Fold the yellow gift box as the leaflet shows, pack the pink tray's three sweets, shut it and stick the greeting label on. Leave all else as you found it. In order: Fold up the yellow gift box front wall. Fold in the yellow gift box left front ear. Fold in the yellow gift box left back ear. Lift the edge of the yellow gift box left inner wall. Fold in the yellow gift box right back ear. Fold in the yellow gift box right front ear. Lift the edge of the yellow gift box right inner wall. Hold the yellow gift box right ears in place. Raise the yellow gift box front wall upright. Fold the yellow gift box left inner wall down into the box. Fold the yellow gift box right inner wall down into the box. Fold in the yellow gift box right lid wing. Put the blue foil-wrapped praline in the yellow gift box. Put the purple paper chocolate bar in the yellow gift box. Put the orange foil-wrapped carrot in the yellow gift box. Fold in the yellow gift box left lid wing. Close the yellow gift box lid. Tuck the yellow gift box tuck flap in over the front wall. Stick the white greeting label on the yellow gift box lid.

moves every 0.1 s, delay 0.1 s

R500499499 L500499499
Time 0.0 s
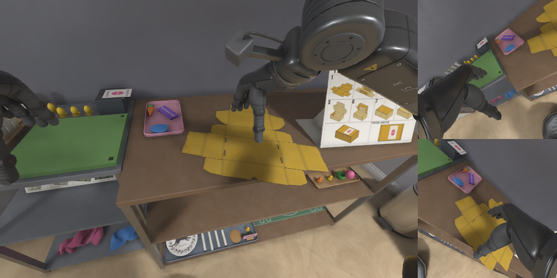C542 R524559325500600500473500596096t515488623i521606624m504606625r487607622l472604602e605539298 L438550292500600500527500404096t515512623i521394624m504394625r487393622l472396602e379525232 E484532

R500496498 L500496498
R500490498e498499502 L501490498e500501506
R501481497501500500500e496495502 L501482497501500500500e501498509
R501475498e496488500 L501475497e502493509
R500471498e496484499 L500472497e503488507
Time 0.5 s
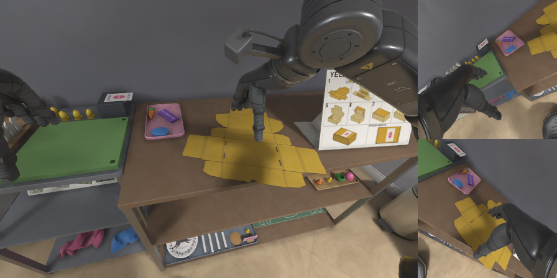C541 R524558327500600500473500596096t515488623i521606624m504606625r487607622l472604602e603542301 L438549294500600500527500404096t515512623i521394624m504394625r487393622l472396602e378529235 E484533

R500472498e496482498 L500472498e504486506
R500473499e497480497 L500473500e504484504
R500478500e499481496 L500478500e503484502
R500478500e499481496 L500478500e503484501
R500478499e499481497 L500478499e503484501
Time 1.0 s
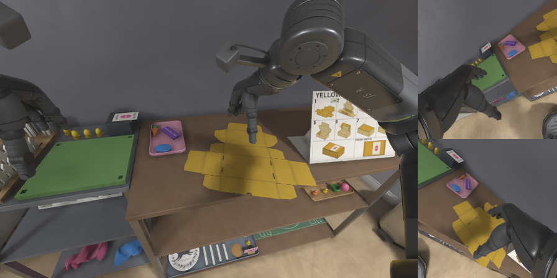C537 R521560335500600500473500596096t515488623i521606624m504606625r487607622l472604602e599547308 L435551301500600500527500404096t515512623i521394624m504394625r487393622l472396602e378537245 E484532

R500476499e499481497 L500477499e503484502
R500476500e499480497 L500476500e503484503
R500476500e499479497 L500476500e504484504
R500478500e499480497 L500478500e503486504
R500483500e500483498 L500483500e502489504
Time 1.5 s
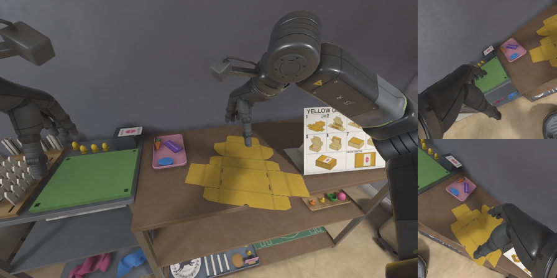C535 R520562341500600500473500596096t515488623i521606624m504606625r487607622l472604602e597551312 L434553307500600500527500404096t515512623i521394624m504394625r487393622l472396602e378542252 E484532

R499489500 L500489500e502496505
L500496500e503502506
R500500499 L500500500499500500500
hold
R501497499500500500500
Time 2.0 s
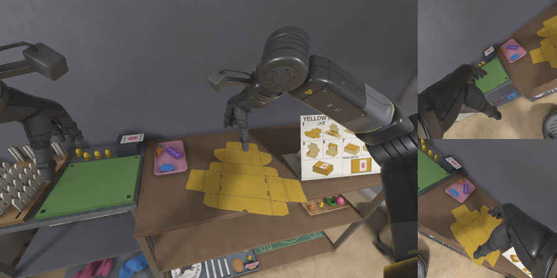C534 R519565343500600500473500596096t515488623i521606624m504606625r487607622l472604602e596552313 L433555310500600500527500404096t515512623i521394624m504394625r487393622l472396602e378547256 E484532

hold
hold
B500495499
B499485498
B498472496
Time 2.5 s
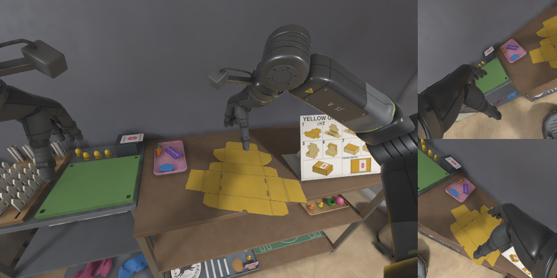C534 R519565343501600500473500596096t515488623i521606624m504606625r487607622l472604602e597552314 L433555310501600500527500404096t515512623i521394624m504394625r487393622l472396602e379546257 E484532

B498461495
B497451493
B497444493
R500499499 B497440492
B497441492
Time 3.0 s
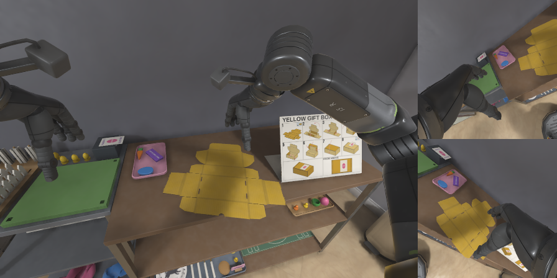C534 R520565343500600500473500596096t515488623i521606624m504606625r487607622l472604602e594552312 L434555310500600500527500404096t515512623i521394624m504394625r487393622l472396602e375546256 E484532

B497444492
B497449493
B497457495
B498468496
B499480497
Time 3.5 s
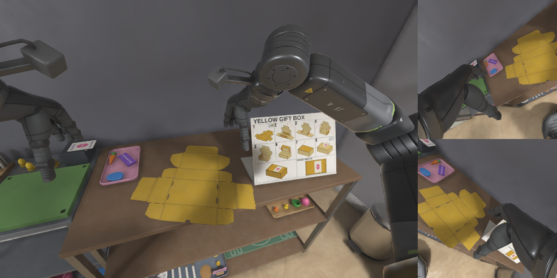C534 R519565343500600500473500596096t515488623i521606624m504606625r487607622l472604602e593552313 L433555310500600500527500404096t515512623i521394624m504394625r487393622l472396602e375546255 E484532

hold
hold
hold
hold
hold
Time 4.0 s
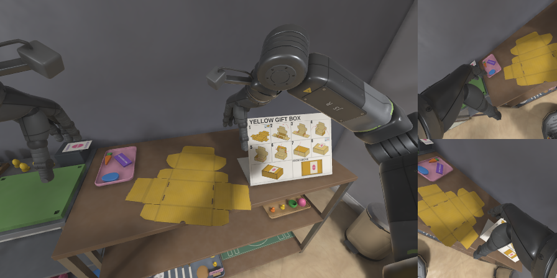C534 R519565343501600500473500596096t515488623i521606624m504606625r487607622l472604602e597552314 L433555310501600500527500404096t515512623i521394624m504394625r487393622l472396602e379547256 E484532

hold
hold
hold
hold
E503503
